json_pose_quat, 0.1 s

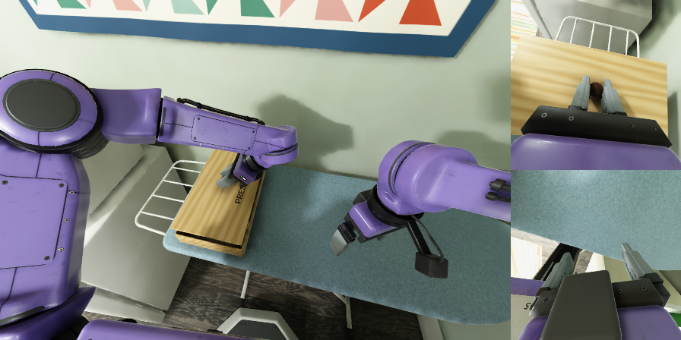R 307 -188 1011, 0 0 -100, 39 -92 0, 92. L 459 129 985, 8 67 -74, 99 -12 0, 25. Base. Camera 129 8 1402, 66 7 -74, 10 -99 0
{"right": {"position": [0.307, -0.188, 1.011], "rotation": [0.002, 0.979, 0.201, 0.000], "gripper": 0.092}, "left": {"position": [0.459, 0.129, 0.985], "rotation": [0.240, -0.698, -0.618, -0.270], "gripper": 0.025}, "base": [0.000, 0.000, 0.000]}

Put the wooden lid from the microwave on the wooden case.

{"right": {"position": [0.306, -0.188, 1.011]}, "left": {"position": [0.458, 0.127, 0.980], "rotation": [0.240, -0.698, -0.618, -0.269], "gripper": 0.000}}
